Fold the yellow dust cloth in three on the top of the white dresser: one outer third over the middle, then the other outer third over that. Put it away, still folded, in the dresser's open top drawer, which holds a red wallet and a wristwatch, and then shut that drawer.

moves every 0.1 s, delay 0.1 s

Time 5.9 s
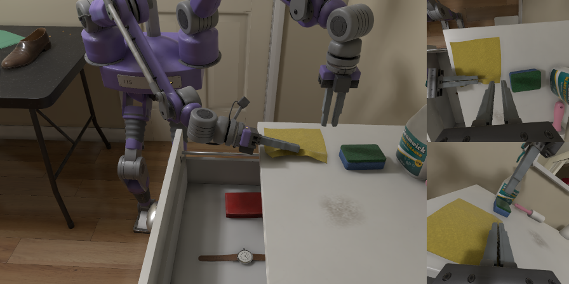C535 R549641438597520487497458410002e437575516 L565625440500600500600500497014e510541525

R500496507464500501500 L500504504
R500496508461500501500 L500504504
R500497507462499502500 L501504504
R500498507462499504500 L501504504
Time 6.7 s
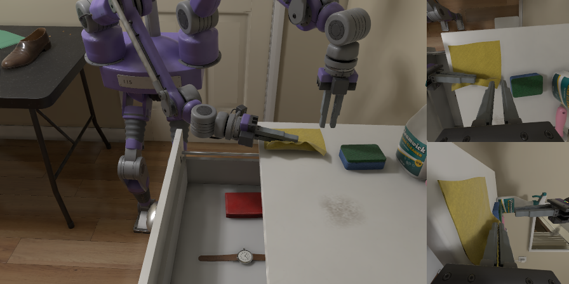C535 R549639445596509475507400495002e439572518 L566628444500600500600500497014e509539527

R500502507462495508500 L500503503
R500503507462494509500 L501503503
R500503507463493509500 L501503503
R499503506463493509500 L500503503
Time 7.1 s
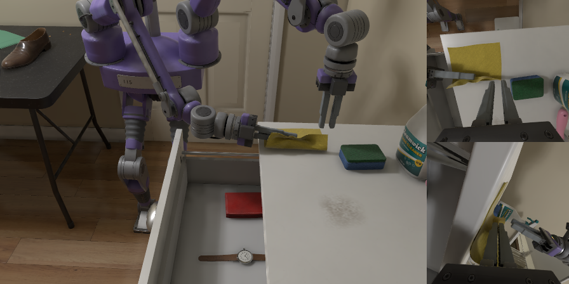C535 R549640448597507478517415549002e439572518 L566629445500600500600500497014e509539527

R499503505463492508500 L500503503
R499503504463490507500 L500502503
R500504503463489506500 L501502502
R500504503463489505500 L501503502
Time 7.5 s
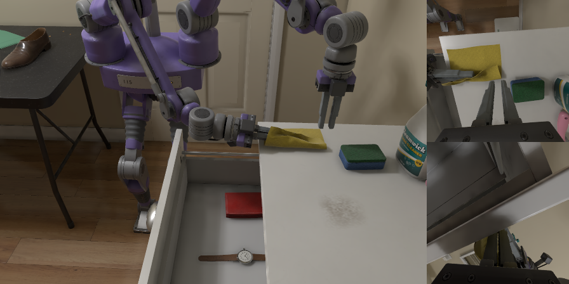C535 R549642450599509487516456588002e438574517 L566630446500600500600500497014e509538528

R500503502473492504500 L500502502
R499501501488496502500
hold
hold
